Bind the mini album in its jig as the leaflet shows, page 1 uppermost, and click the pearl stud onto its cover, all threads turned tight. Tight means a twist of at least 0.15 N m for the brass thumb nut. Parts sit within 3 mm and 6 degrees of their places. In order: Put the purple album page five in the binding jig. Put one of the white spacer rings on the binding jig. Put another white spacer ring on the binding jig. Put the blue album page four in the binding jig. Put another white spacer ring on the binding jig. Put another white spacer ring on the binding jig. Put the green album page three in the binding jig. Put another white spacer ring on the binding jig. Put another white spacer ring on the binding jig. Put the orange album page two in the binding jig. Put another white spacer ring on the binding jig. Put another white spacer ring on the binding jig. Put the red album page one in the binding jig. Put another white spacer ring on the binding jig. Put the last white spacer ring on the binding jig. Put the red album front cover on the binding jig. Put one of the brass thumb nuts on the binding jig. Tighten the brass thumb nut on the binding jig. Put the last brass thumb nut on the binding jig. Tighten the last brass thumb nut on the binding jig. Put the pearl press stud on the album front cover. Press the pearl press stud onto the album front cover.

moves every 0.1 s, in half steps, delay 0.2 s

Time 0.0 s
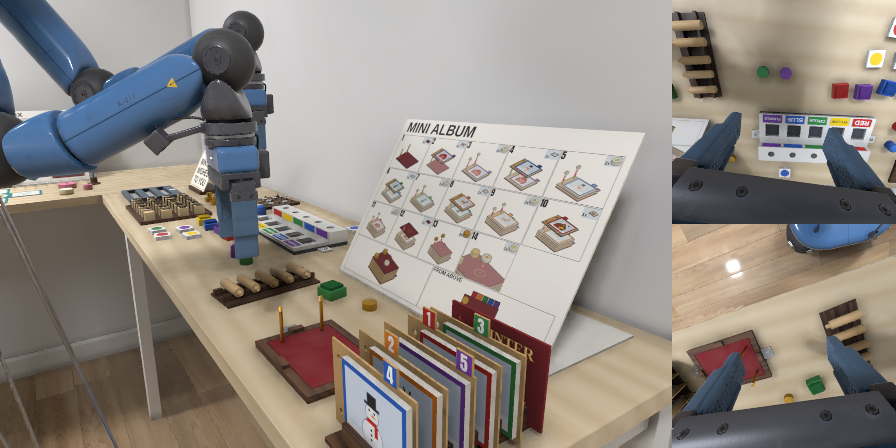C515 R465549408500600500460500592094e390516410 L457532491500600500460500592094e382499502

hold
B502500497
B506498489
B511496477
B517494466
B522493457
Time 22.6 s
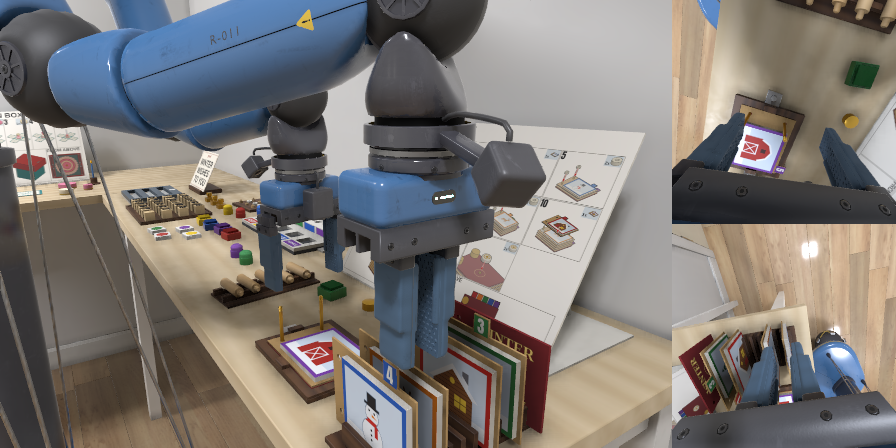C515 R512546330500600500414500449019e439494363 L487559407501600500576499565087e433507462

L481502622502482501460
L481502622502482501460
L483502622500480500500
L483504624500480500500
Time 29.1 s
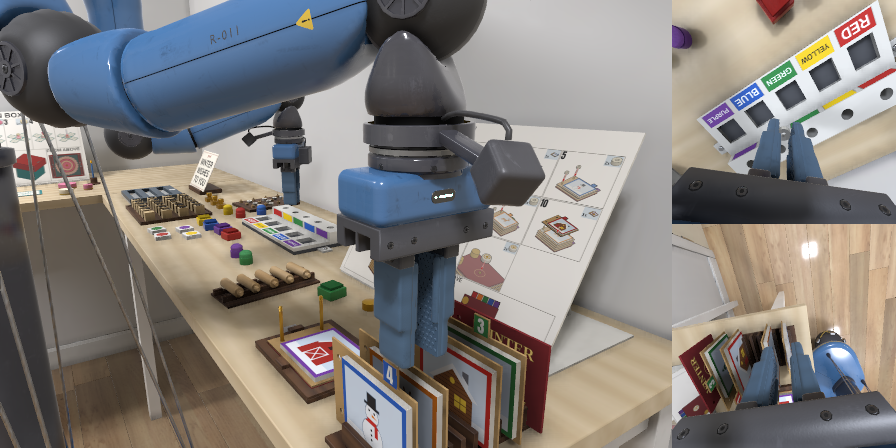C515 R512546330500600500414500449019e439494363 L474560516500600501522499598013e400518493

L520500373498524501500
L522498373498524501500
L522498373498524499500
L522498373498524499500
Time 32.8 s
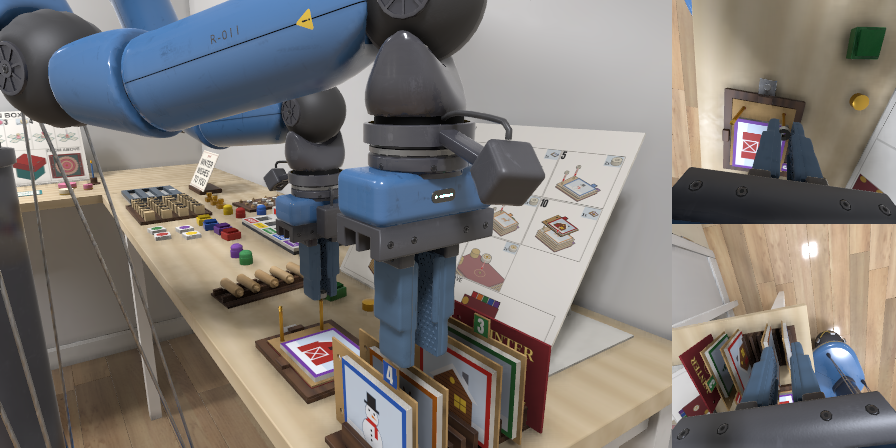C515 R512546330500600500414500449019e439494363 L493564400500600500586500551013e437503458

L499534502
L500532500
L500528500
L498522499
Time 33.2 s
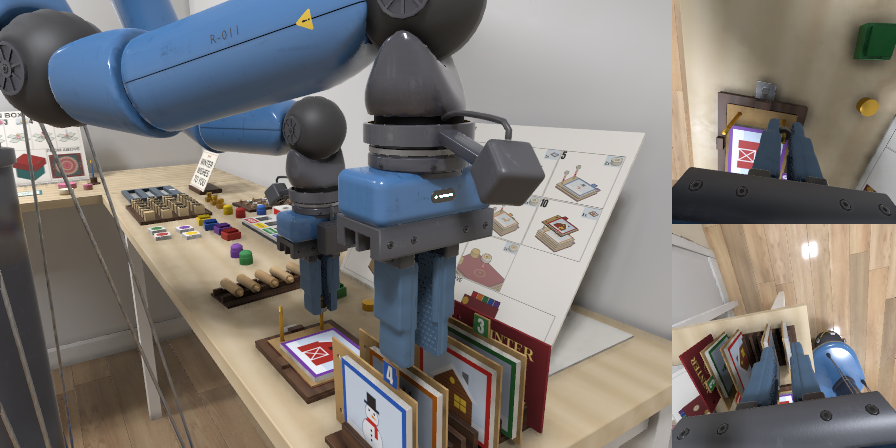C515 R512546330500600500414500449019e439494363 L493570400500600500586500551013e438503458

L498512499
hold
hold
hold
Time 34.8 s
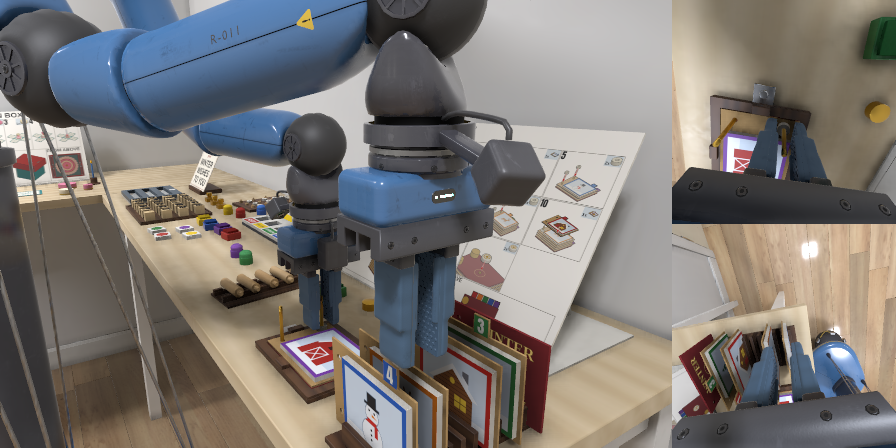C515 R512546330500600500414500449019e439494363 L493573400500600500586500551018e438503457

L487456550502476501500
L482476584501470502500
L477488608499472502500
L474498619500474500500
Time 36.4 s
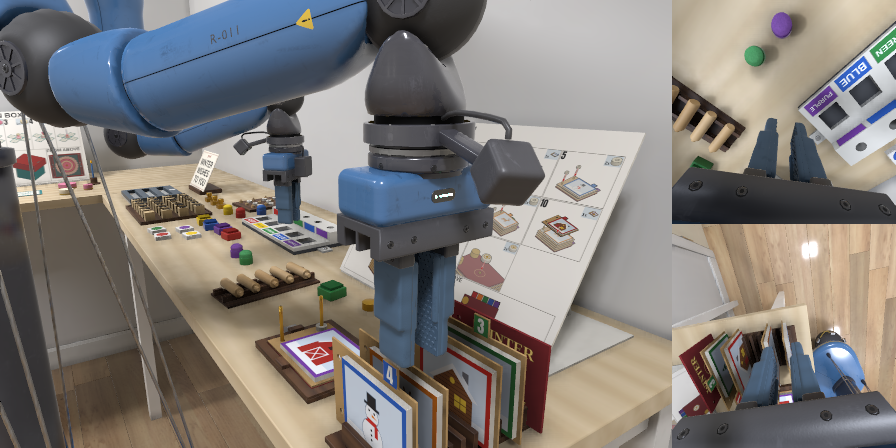C515 R512545330500600500414500449019e439494363 L475560483500600499538501592018e397518495

L473502621502478501500
L474502624502478501500
L474504624502476501500
L473504621502476501500
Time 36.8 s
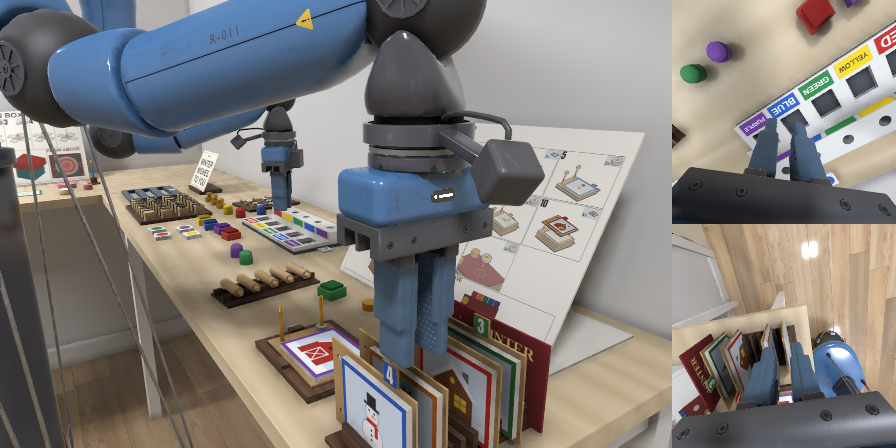C515 R512546330500600500414500449019e439494363 L469560510500600499522501598018e393517492

L473504621502478501500
L474506624502478501500
L474506624502478501500
L472506623502478501500
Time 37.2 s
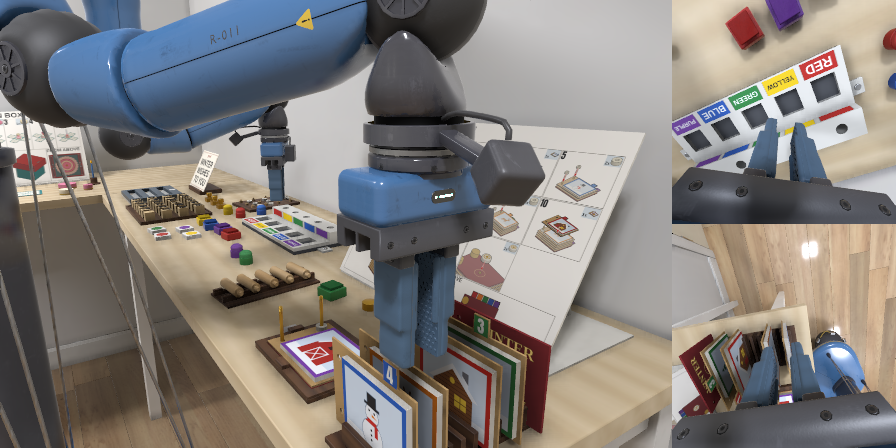C515 R512546330500600500414500449019e439494363 L463561536501600499504501600018e399518492

L472506623502478501500
L473510621502478501500
L473514621501476502500
L475520614501474502500
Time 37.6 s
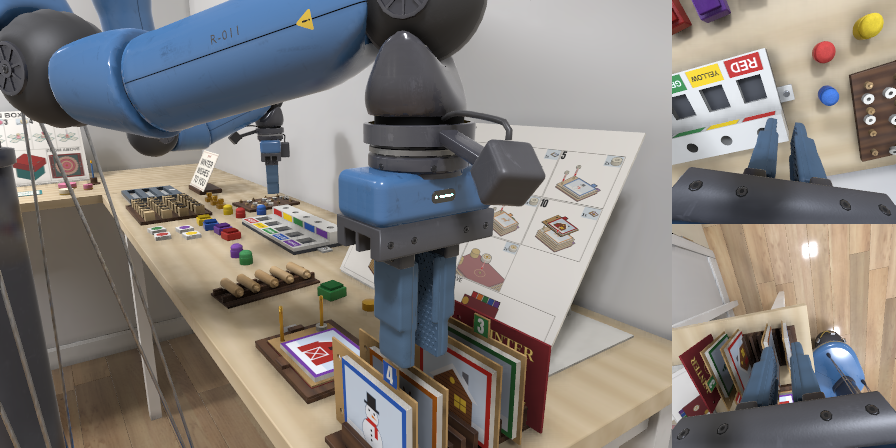C515 R512546330500600500414500449019e439494363 L458562563501600499487501599018e409518502

L479530600502470501500
L484532570502474501500
L492526533502484501500
L497518510502492501500
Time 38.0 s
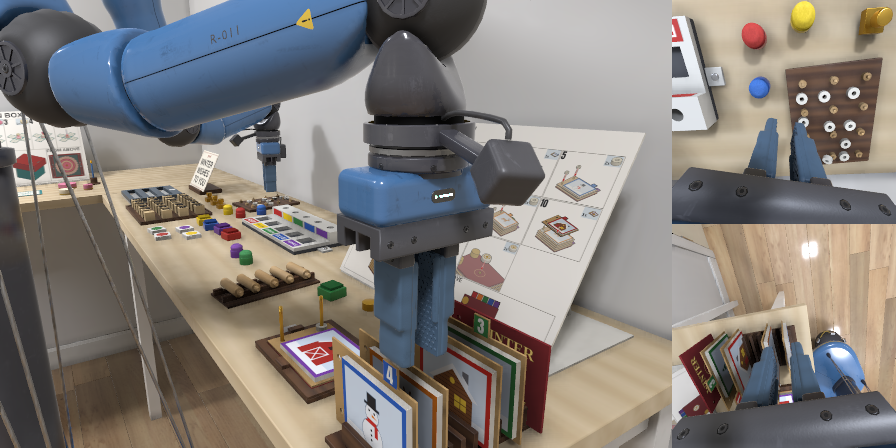C515 R512545330500600500414500449019e439494363 L452566587500600499468501595018e415514517

hold
L500500500
hold
hold
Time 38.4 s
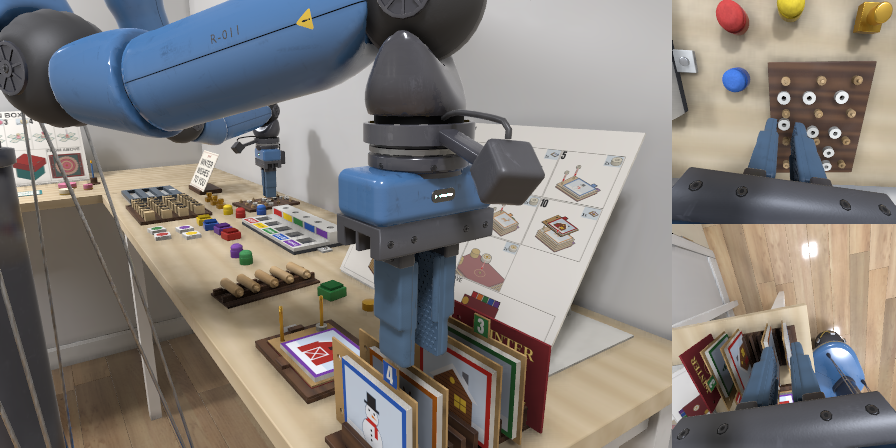C515 R512546330500600500414500449019e439494363 L451571591500600499460501592018e416513520

hold
hold
L499500502
hold
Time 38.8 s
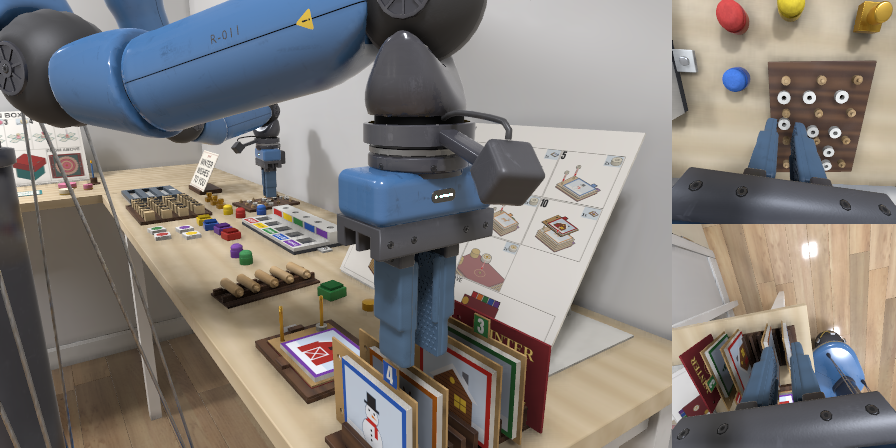C515 R512545330500600500414500449019e439494363 L451571592500600500460500592018e416513520

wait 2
L498510499
L498520499
L498522499
L500518500
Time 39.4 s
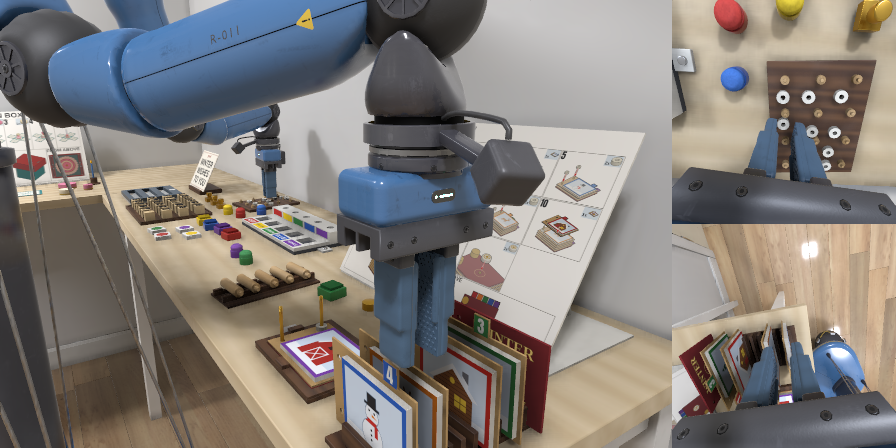C515 R512546330500600500414500449019e439494363 L451571592500600500460500592018e416513520

L500514500
L500510500
L500506500
L500502500500500500493
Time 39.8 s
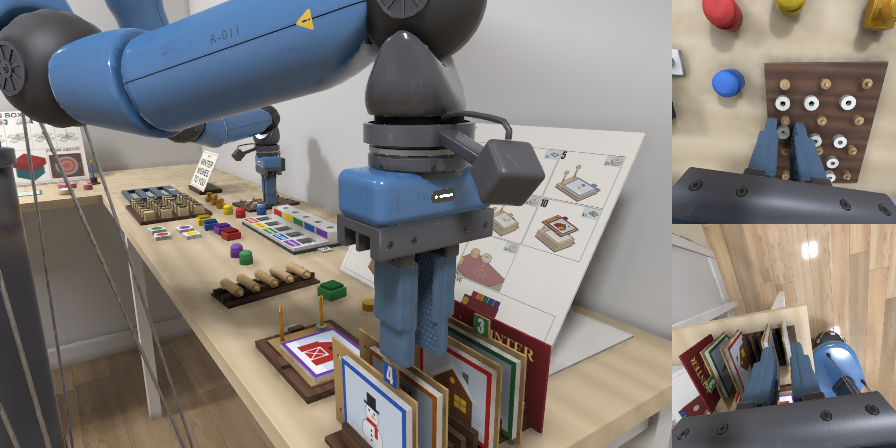C515 R512546330500600500414500449019e439494363 L451576592500600500460500592018e416513521

L500500500
hold
hold
L500498500
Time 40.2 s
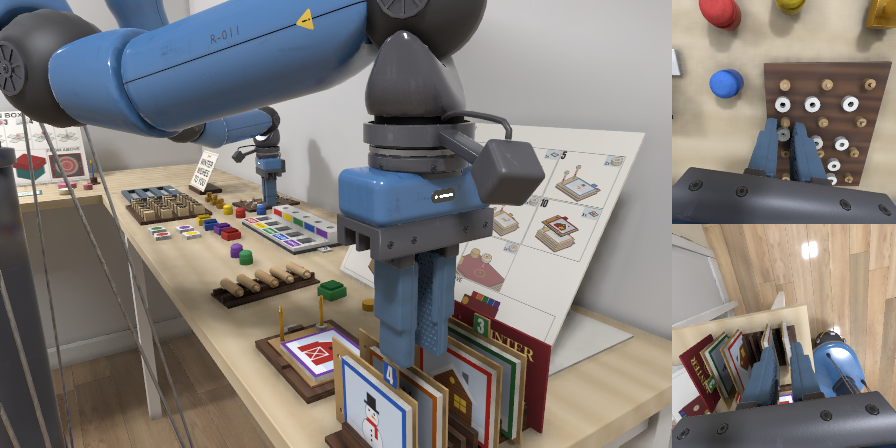C515 R512546330500600500414500449019e439494363 L451577592500600500460500592018e416513521

L500486500
L501472498500502500500
L502454480500510500500
L506440458500520500500
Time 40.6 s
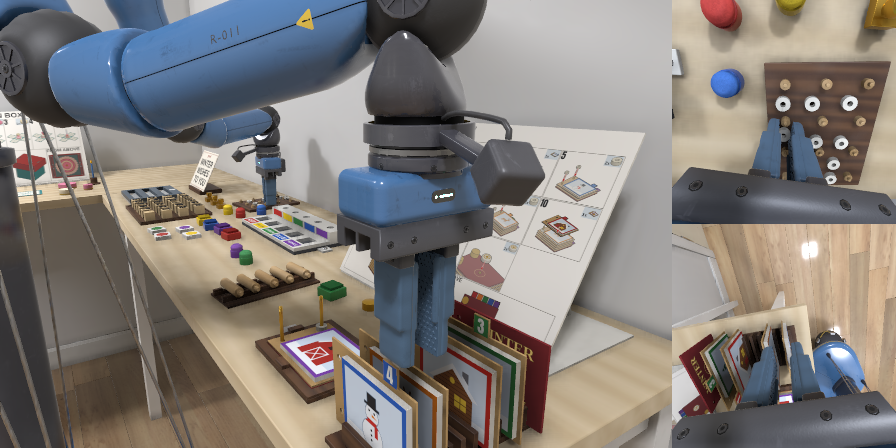C515 R512546330500600500414500449019e439494363 L451575592500600500460500592013e416513521

L512448422499526502500
L517464392499528502500
L519478376499526502500
L520488373499524502500
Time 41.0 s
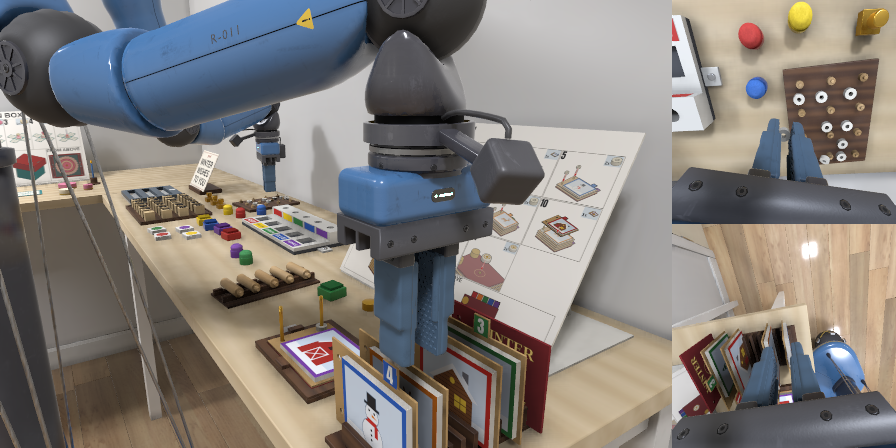C515 R512545330500600500414500449019e439494363 L453565582499600500473500596013e414515513

L518494372499522502500
L518498374498520499500
L520500375498522499500
L520500375498522501500
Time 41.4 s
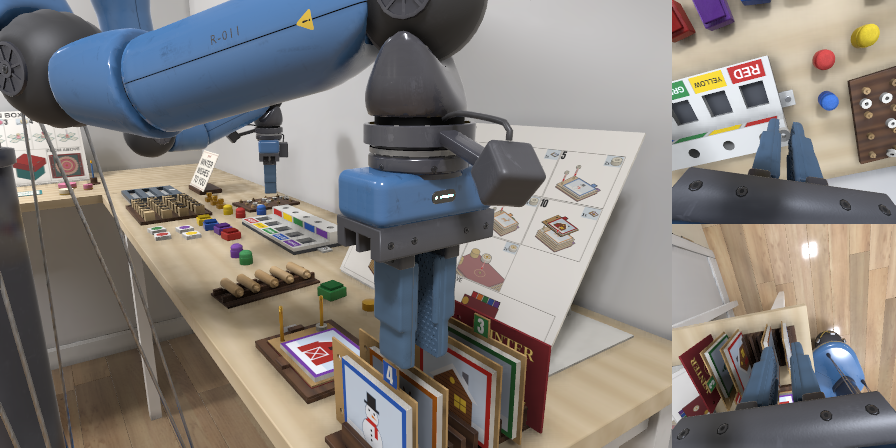C515 R512546330500600500414500449019e439494363 L457561555498600501491499600013e405518497

L520498375498522499500
L520496373498522499500
L518496372496524499500
L518498372496524499500
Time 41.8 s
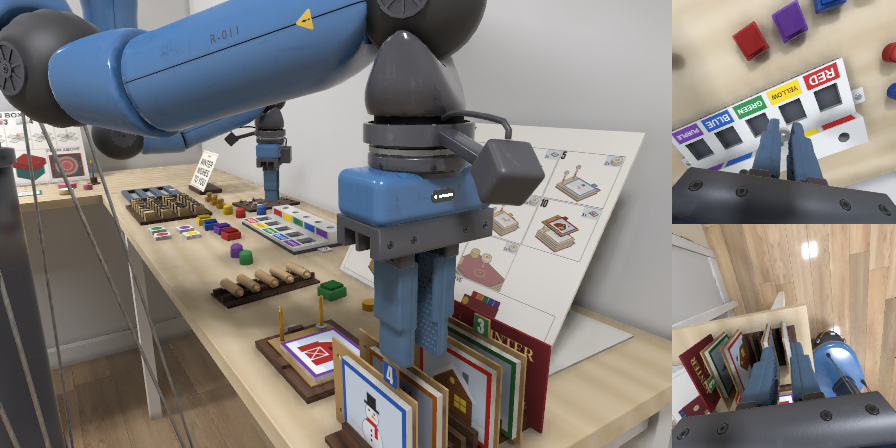C515 R512546330500600500414500449019e439494363 L462561527498600501507499600013e394517489

L518498374498524499500
L518498374498526499500
L518498372496526499500
L518498372496524499500
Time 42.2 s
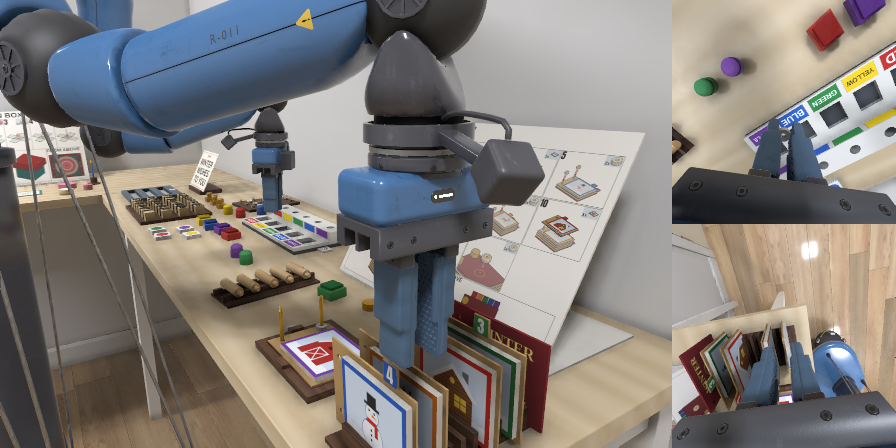C515 R512545330500600500414500449019e439494363 L466560499498600501525499597013e389517493

L519498370498524499500
L519498370498524499500
L518498372498524499500
L518498372498524499500
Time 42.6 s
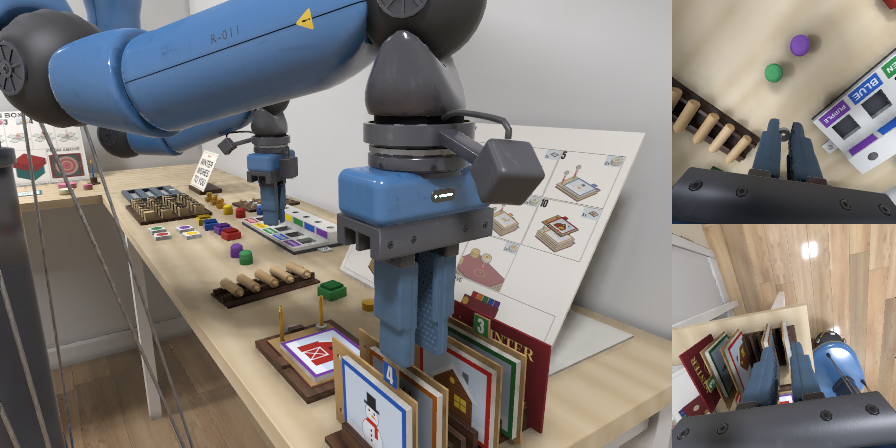C515 R512545330500600500414500449019e439494363 L470559471499600501543500590013e397518496

L519498370498522499500
L518498372498522499500
L518498372498522499500
L519498370498522499500
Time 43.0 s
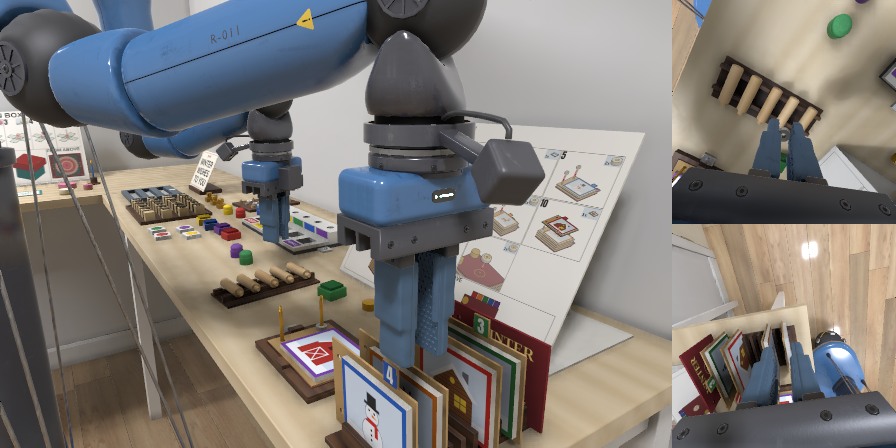C515 R512545330500600500414500449019e439494363 L474559443499600501558499581013e411517488

L519498370498522499500
L518500372498522499500
L517504376498526499500
L516506388498530499500
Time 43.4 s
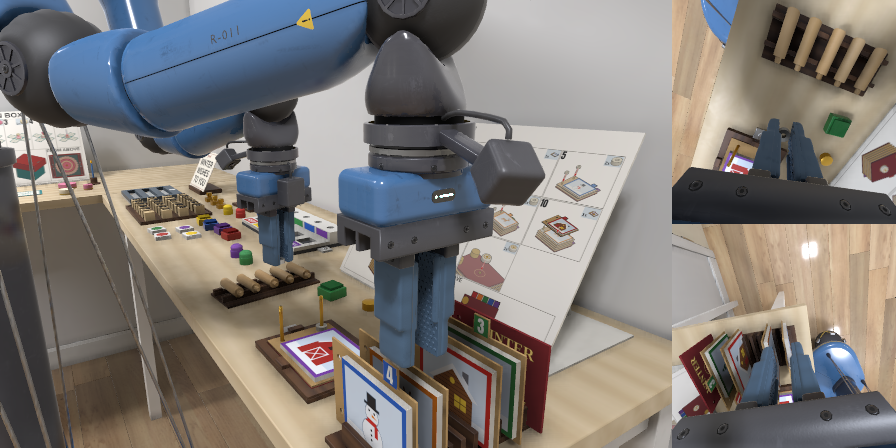C515 R512546330500600500414500449019e439494363 L478559415500600501571499570013e423513472

L511508426498524499500
L504508464498518499500
hold
hold
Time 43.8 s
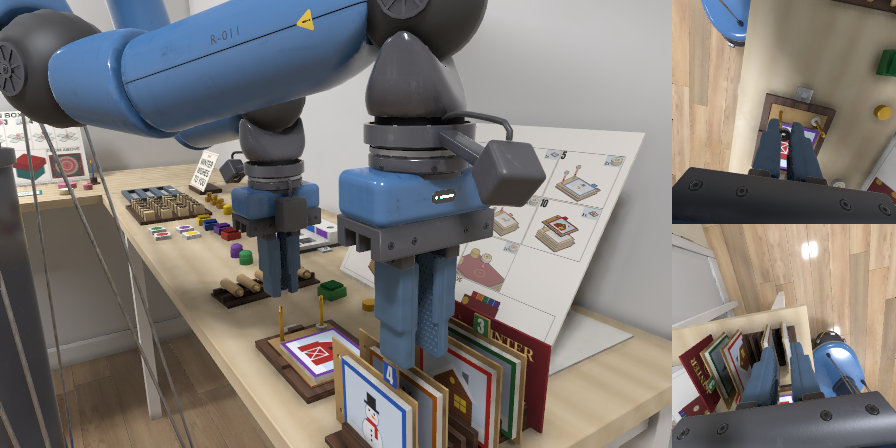C515 R512546330500600500414500449019e439494363 L481560393500600501583499555013e432504456

hold
L500500500
hold
hold
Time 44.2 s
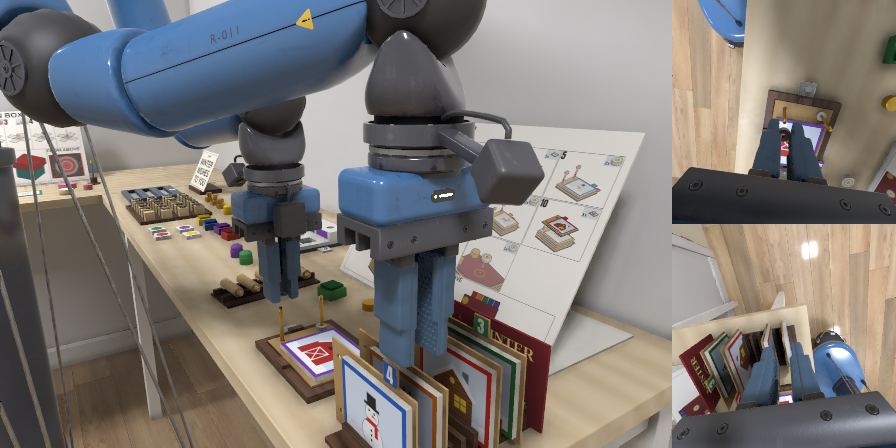C515 R512545330500600500414500449019e439494363 L481561392500600500585500552013e432504455

L501500498
hold
hold
hold
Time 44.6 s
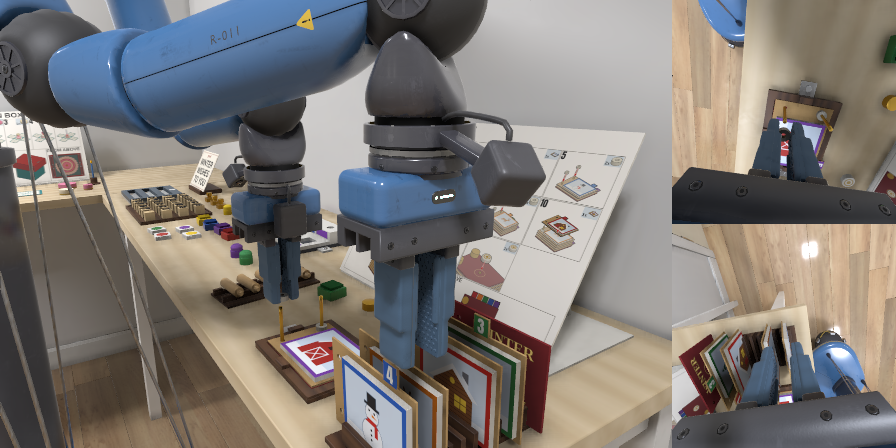C515 R512546330500600500414500449019e439494363 L481561391500600500585500552013e433503455

L499504504
L495508509
L495508509
L496506507
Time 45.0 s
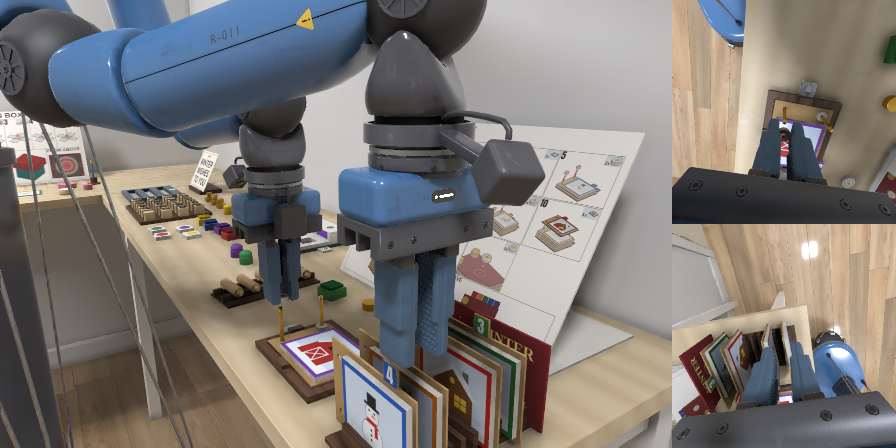C515 R512546330500600500414500449019e439494363 L481562392500600500585500552013e432504455

L497506503
L498508501
L500508500
L500510500
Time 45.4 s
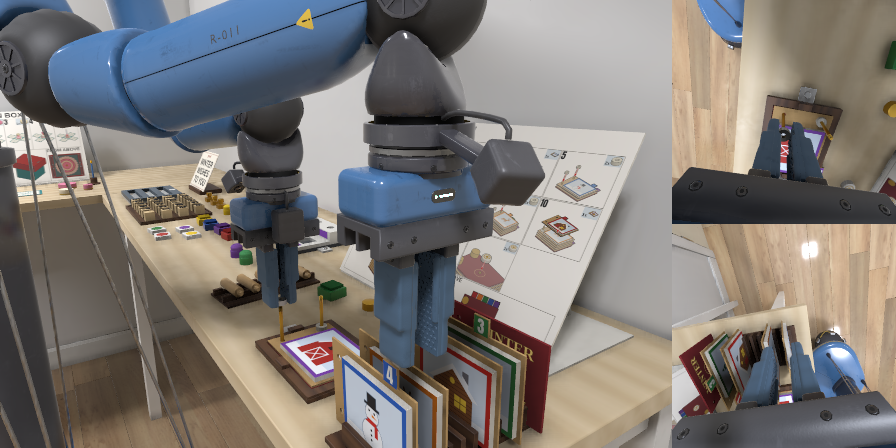C515 R512545330500600500414500449019e439494363 L480563393500600500585500552013e431505456

L500518500
L500530500
L499534502
L500532500
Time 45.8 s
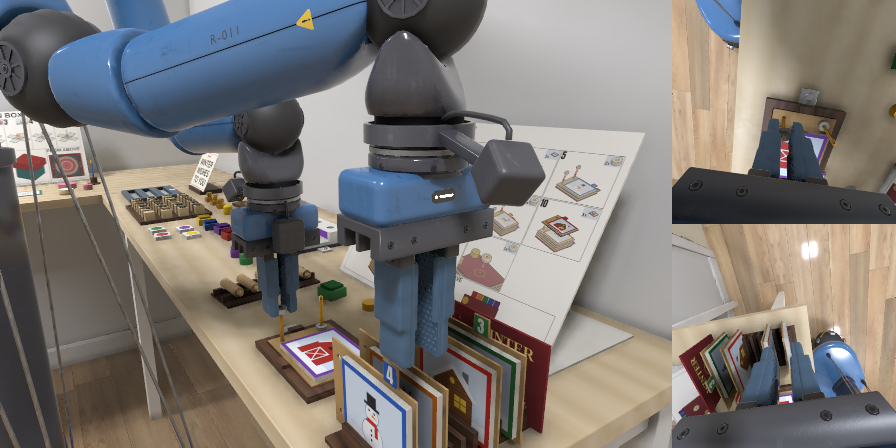C515 R512546330500600500414500449019e439494363 L480567393500600500585500552014e432505456

L500528500
L500522500
L500512500
hold
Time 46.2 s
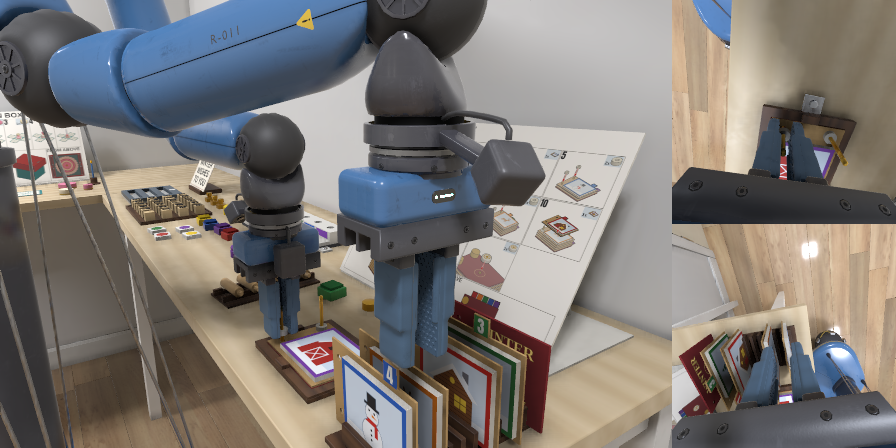C515 R512546330500600500414500449019e439494363 L480574393500600500585500552013e432504456

hold
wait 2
R500512500 L500500500500500500505
R500526500
R500532500
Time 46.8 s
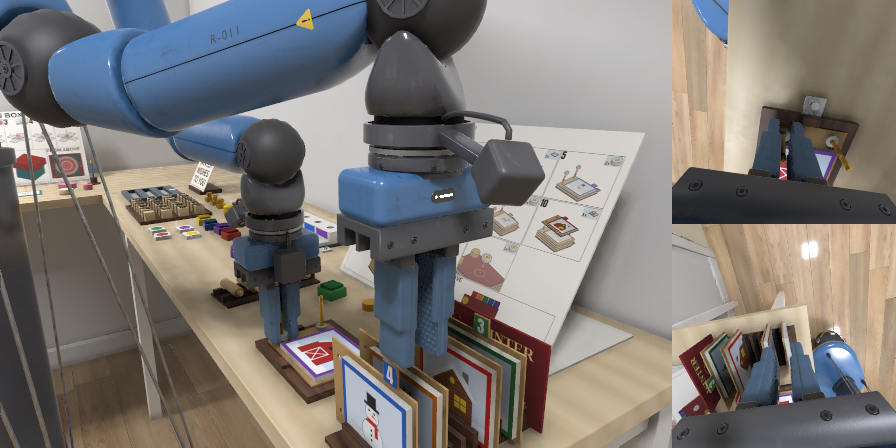C515 R512546330500600500414500449019e439494363 L480575393500600500585500552013e432504456

R499534502
R500536500
R500536500
R498530499
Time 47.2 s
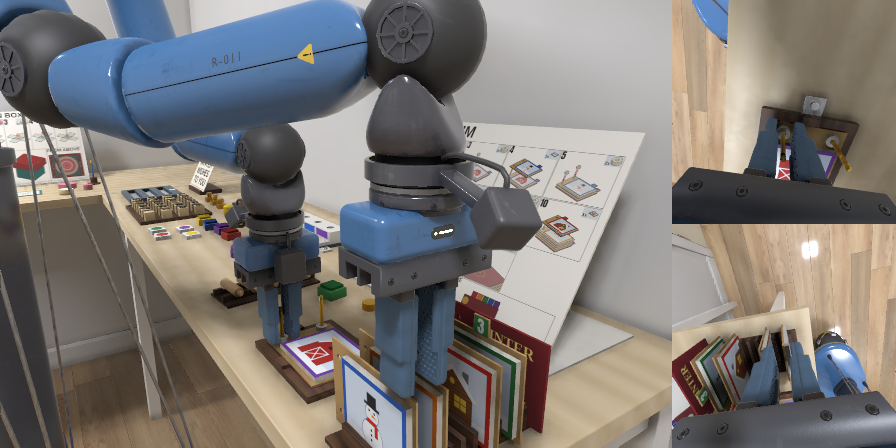C515 R512552330500600500414500449019e439494363 L480575393500600500585500552018e432504456

R498524499
R500518500
R502512501501502498488
R499506502
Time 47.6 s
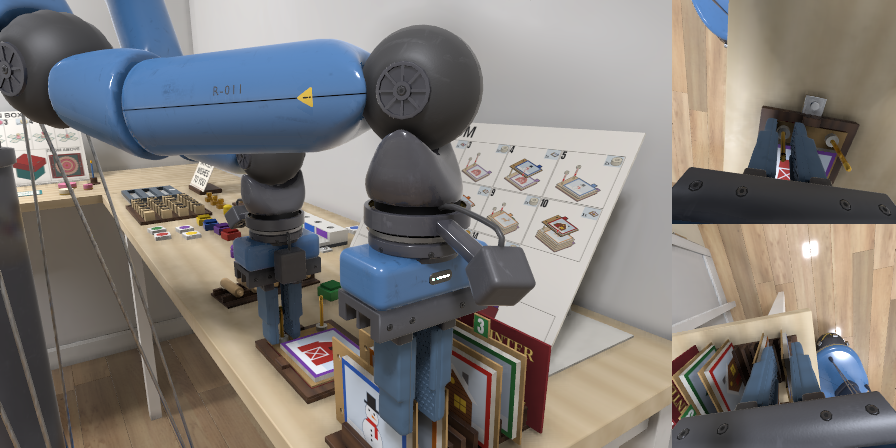C515 R512559330500600500414500449019e439494363 L480575393500600500585500552018e432504456

R498502501500500500500
R500498500
hold
hold
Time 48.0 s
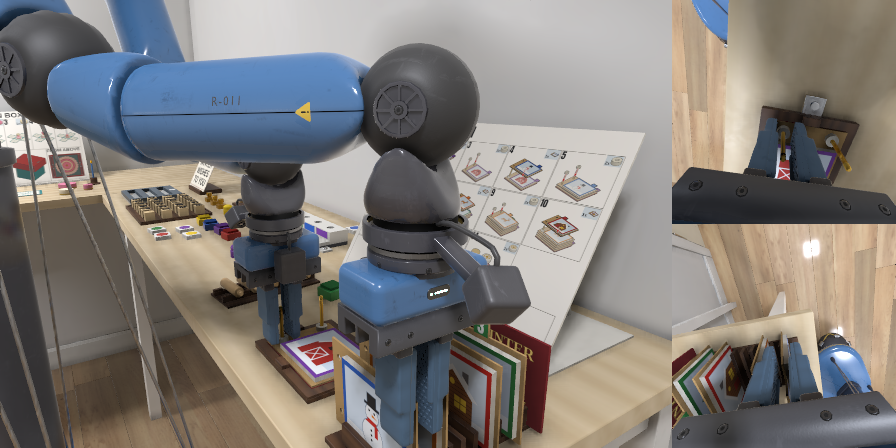C515 R512561330500600500414500449009e439494363 L480575393500600500585500552018e432504456

L498496499
R500494500500500500497 L498486499
R500486500 L500472500
R500478500 L499450502500502500500
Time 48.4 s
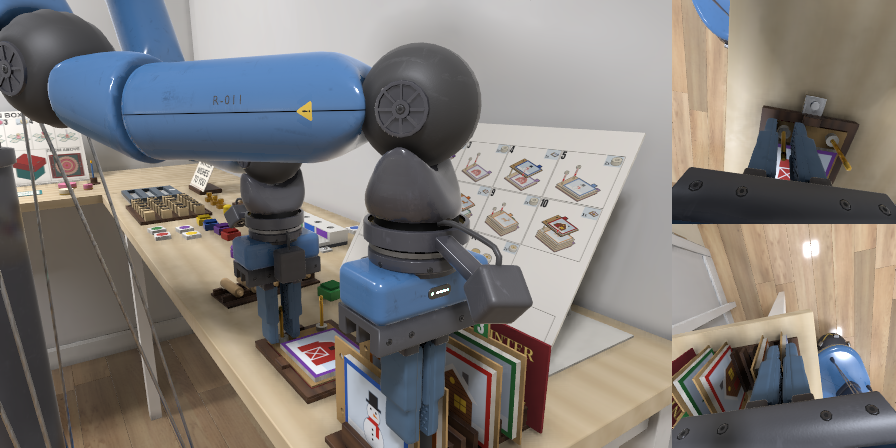C515 R512561330500600500414500449007e439494363 L480574393500600500585500552018e432504456

R499472502 L501434504501506496500
R498460501 L510438517511518482500
R498448501 L516450532520530468540
R498434499 L522460546523536463540
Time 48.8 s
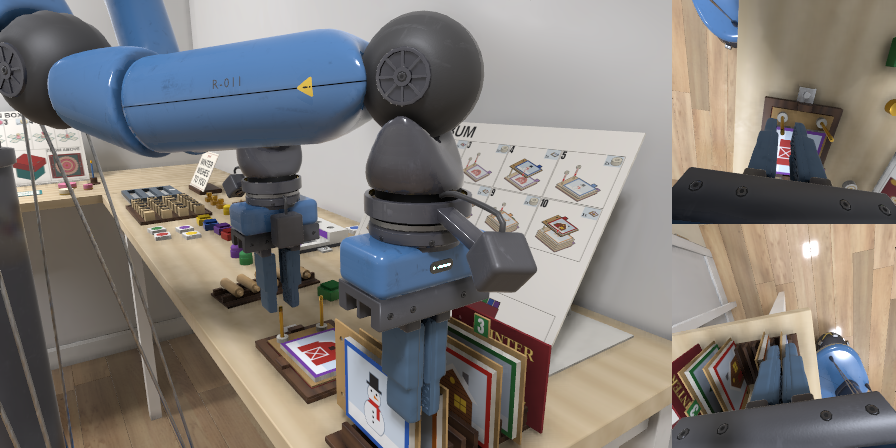C515 R512556330500600500414500449007e439494363 L481563394504600501587496548018e431505457

R500422500 L527466556526538462540
R501418502502502501500 L528468560527538464540
R504424509506504500500 L526466560527538464540
R513444535517512499500 L527464558527538464535
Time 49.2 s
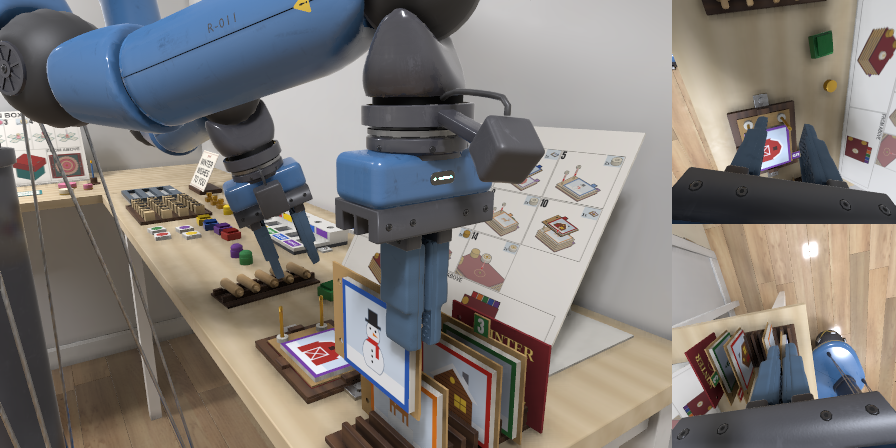C515 R512540330500600500414500449007e439494363 L486554404533593514592465520045e424509461

R523468565529518500500 L526464553529536465500
R529488594535522502500 L527466552530536463500
R530502613534522506500 L527466552530536463500
R519510622535522510500 L526466553531534465500
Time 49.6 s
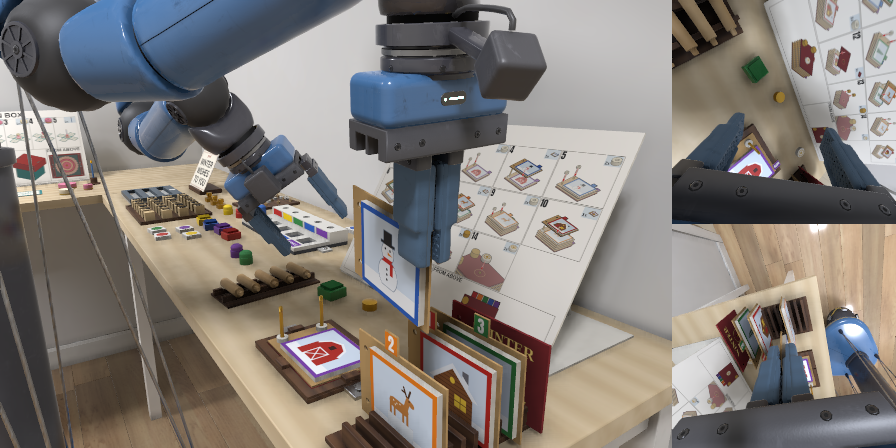C515 R516530340502599516409508459007e443491362 L492546417561577518579441484088e416514472

R508512623533520514500 L526464555531534465500
R495518624532520518500 L524462555533534466500
R485522623531518522500 L523462550533534466500
R476528618531516524500 L525470543532532468500
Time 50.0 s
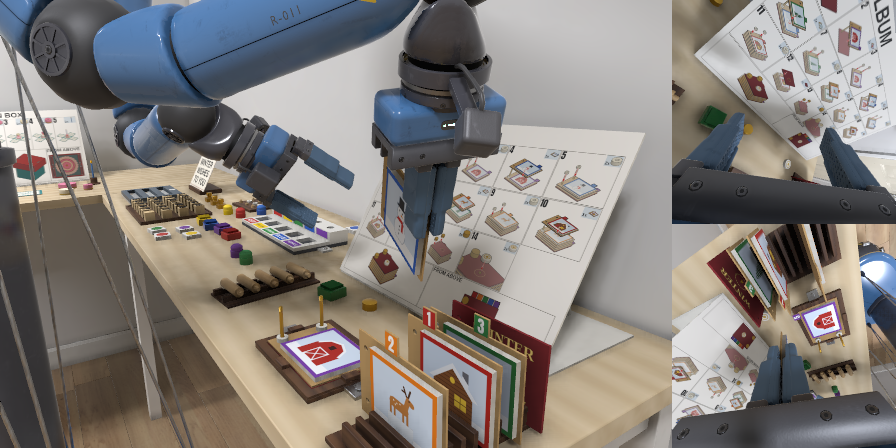C515 R519532367498592540403508477007e445491367 L498538429583553514553431450088e408517486

R475528616529516523500 L525478530529528471500
R473530615526516524500 L523488515521520477500
R471528613526516524500 L517498505512512487500
R470526610526516524500 L511500499506506495500
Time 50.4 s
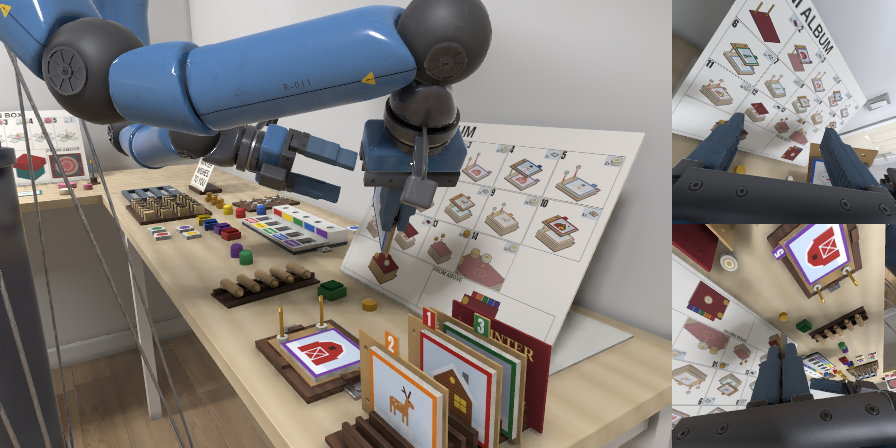C515 R514538394489579560401494490007e443494374 L503532437595531503523437426088e400518498

R472522602525514522500 L502500499
R480516575518510516500
R489510547511506512500
R496504522
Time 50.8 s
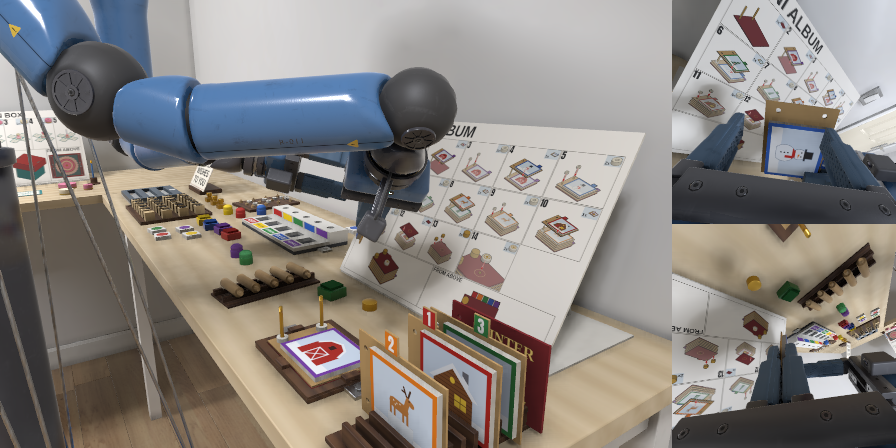C515 R508544417484565575403477498007e439499381 L505532437596527500517439423088e399518499

hold
hold
hold
R498500499
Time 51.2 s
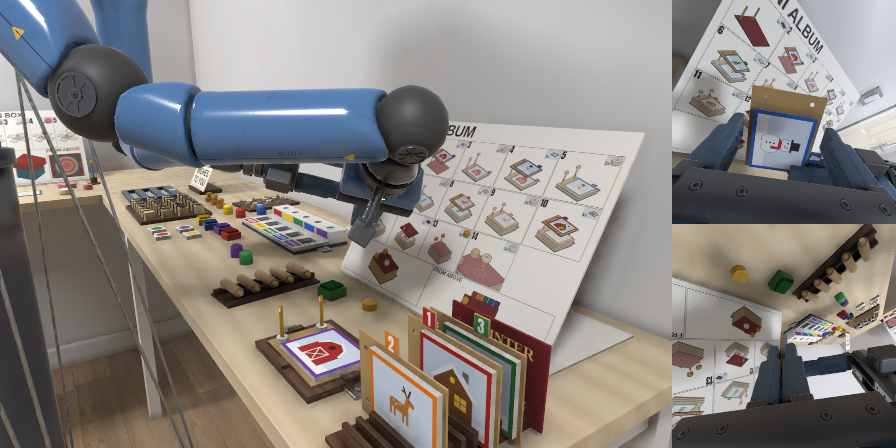C515 R507545421483561577404474499007e438499383 L505532437596527501517439423088e399518499

hold
L499498502
hold
hold
hold
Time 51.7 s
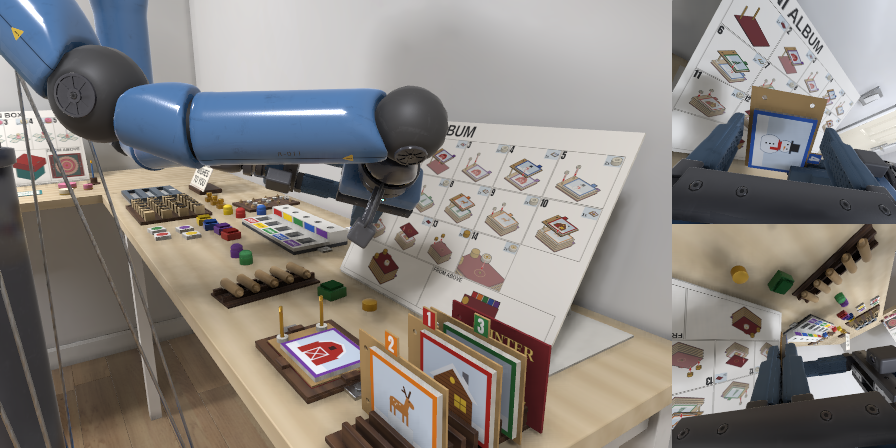C515 R507545421483562577404474499007e438500383 L505532437596527501517439423088e398518499

L506502500
L513504500499500498500
L515504498
L515502500
L512502501
